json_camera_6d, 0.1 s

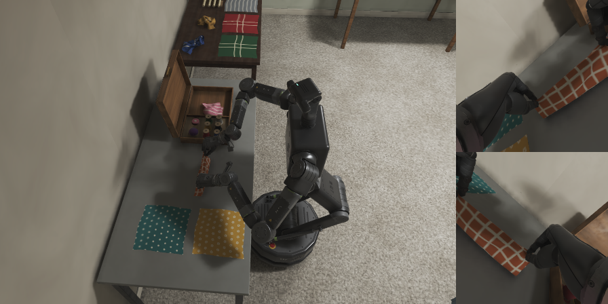R -129 12 1844, -31 62 72, -94 -12 -31, 0, tips 14 38 125, 17 50 125, 6 45 63, -10 43 56, -22 42 51. L -145 178 1713, -30 52 80, 91 39 8, 0, tips 15 -40 125, 17 -53 126, 7 -45 63, -10 -43 56, -22 -42 51. Base. Camera 2336, -2 -62 -78
{"right": {"position": [-0.129, 0.012, 1.844], "rotation": [0.106, 0.779, -0.618, -0.944, -0.116, -0.308], "gripper": 0.000, "thumb": [0.014, 0.038, 0.125], "index": [0.017, 0.050, 0.125], "middle": [0.006, 0.045, 0.063], "ring": [-0.010, 0.043, 0.056], "little": [-0.022, 0.042, 0.051]}, "left": {"position": [-0.145, 0.178, 1.713], "rotation": [0.275, -0.761, 0.588, 0.915, 0.395, 0.083], "gripper": 0.000, "thumb": [0.015, -0.040, 0.125], "index": [0.017, -0.053, 0.126], "middle": [0.007, -0.045, 0.063], "ring": [-0.010, -0.043, 0.056], "little": [-0.022, -0.042, 0.051]}, "base": [0.000, 0.000, 0.000]}

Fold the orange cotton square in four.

{"right": {"position": [-0.116, 0.020, 1.854], "rotation": [0.106, 0.778, -0.619, -0.933, -0.138, -0.332], "gripper": 0.000, "thumb": [0.019, 0.069, 0.111], "index": [0.023, 0.021, 0.110], "middle": [0.006, 0.045, 0.063], "ring": [-0.010, 0.043, 0.056], "little": [-0.021, 0.041, 0.051]}, "left": {"position": [-0.133, 0.186, 1.723], "rotation": [0.275, -0.757, 0.593, 0.904, 0.414, 0.109], "gripper": 0.000, "thumb": [0.019, -0.071, 0.110], "index": [0.023, -0.023, 0.110], "middle": [0.007, -0.045, 0.063], "ring": [-0.010, -0.043, 0.055], "little": [-0.021, -0.042, 0.051]}, "base": [0.000, 0.000, 0.000]}
